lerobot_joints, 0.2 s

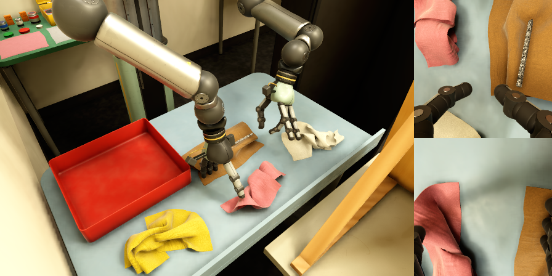R joints 66 16 -112 66 -44 -24 -42, 594 -110 38, 29 -1 -96, -96 0 -29, 126, tips 0 -75 145, 23 74 146, 0 74 147, -23 74 146. L joints 20 14 -10 74 -75 -45 84, 547 106 97, 15 -48 -87, -99 -5 -14, 24, tips 0 22 145, 23 -103 129, 0 -20 147, -23 -101 131. Torso joints 916. Base. Camera 974 -440 714, -58 41 -70, 60 80 -2
{"right_j1.pos": 66.2, "right_j2.pos": 16.4, "right_j3.pos": -111.9, "right_j4.pos": 66.3, "right_j5.pos": -43.6, "right_j6.pos": -23.7, "right_j7.pos": -42.2, "right_grip.pos": 100, "right_thumb_x.pos": 0.0, "right_thumb_y.pos": -75.3, "right_thumb_z.pos": 145.0, "right_index_x.pos": 23.0, "right_index_y.pos": 74.0, "right_index_z.pos": 146.4, "right_middle_x.pos": 0.0, "right_middle_y.pos": 73.8, "right_middle_z.pos": 146.6, "right_ring_x.pos": -23.0, "right_ring_y.pos": 74.0, "right_ring_z.pos": 146.1, "left_j1.pos": 19.9, "left_j2.pos": 13.5, "left_j3.pos": -10.3, "left_j4.pos": 73.8, "left_j5.pos": -75.3, "left_j6.pos": -45.2, "left_j7.pos": 84.2, "left_grip.pos": 19, "left_thumb_x.pos": 0.0, "left_thumb_y.pos": 21.6, "left_thumb_z.pos": 145.1, "left_index_x.pos": 23.0, "left_index_y.pos": -102.6, "left_index_z.pos": 129.2, "left_middle_x.pos": 0.0, "left_middle_y.pos": -19.8, "left_middle_z.pos": 146.6, "left_ring_x.pos": -23.0, "left_ring_y.pos": -100.7, "left_ring_z.pos": 130.9, "t1.pos": 915.8, "forward.pos": 0.0, "left.pos": 0.0, "turn_left.pos": 0.0}

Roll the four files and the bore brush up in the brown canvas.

{"right_j1.pos": 65.8, "right_j2.pos": 16.7, "right_j3.pos": -112.4, "right_j4.pos": 66.7, "right_j5.pos": -42.2, "right_j6.pos": -24.5, "right_j7.pos": -42.4, "right_grip.pos": 100, "right_thumb_x.pos": 0.0, "right_thumb_y.pos": -76.2, "right_thumb_z.pos": 145.0, "right_index_x.pos": 23.0, "right_index_y.pos": 72.2, "right_index_z.pos": 146.7, "right_middle_x.pos": 0.0, "right_middle_y.pos": 74.5, "right_middle_z.pos": 146.6, "right_ring_x.pos": -23.0, "right_ring_y.pos": 74.0, "right_ring_z.pos": 146.1, "left_j1.pos": 20.3, "left_j2.pos": 18.1, "left_j3.pos": -18.5, "left_j4.pos": 74.6, "left_j5.pos": -73.7, "left_j6.pos": -38.2, "left_j7.pos": 89.3, "left_grip.pos": 19, "left_thumb_x.pos": 0.0, "left_thumb_y.pos": 21.1, "left_thumb_z.pos": 145.1, "left_index_x.pos": 23.0, "left_index_y.pos": -102.7, "left_index_z.pos": 129.4, "left_middle_x.pos": 0.0, "left_middle_y.pos": -20.0, "left_middle_z.pos": 146.7, "left_ring_x.pos": -23.0, "left_ring_y.pos": -102.6, "left_ring_z.pos": 129.2, "t1.pos": 915.5, "forward.pos": 0.0, "left.pos": 0.0, "turn_left.pos": 0.0}
